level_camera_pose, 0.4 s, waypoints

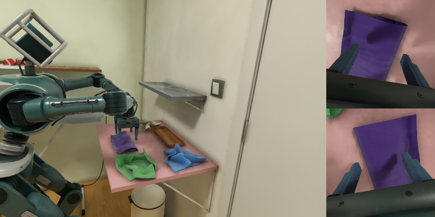R -165 438 951, 1 100 -1, -91 0 -41, 78. L -212 438 1061, 1 100 0, 92 0 40, 80. Base. Camera 490, 2 26 97, 100 -7 0
R459610488501600499409500459078 L447609515501600500592500540080 B500500500

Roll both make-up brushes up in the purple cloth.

R460616488500600499409500459081 L448616516500600500592500540080
